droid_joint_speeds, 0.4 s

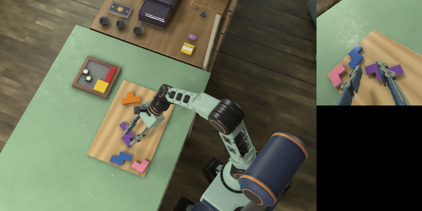R joints -21 19 -27 122 -116 -50 -121, 485 146 939, 22 57 -79, 94 -34 1, 43. Torso joints 290. Base. Camera 37 650 2660, 23 -36 -90, -79 -61 4

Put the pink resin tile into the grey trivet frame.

[-0.04, -0.10, 0.14, 0.26, -0.18, -0.12, -0.42, 0.69, 0.000, 0.000, 0.000, 0.000]
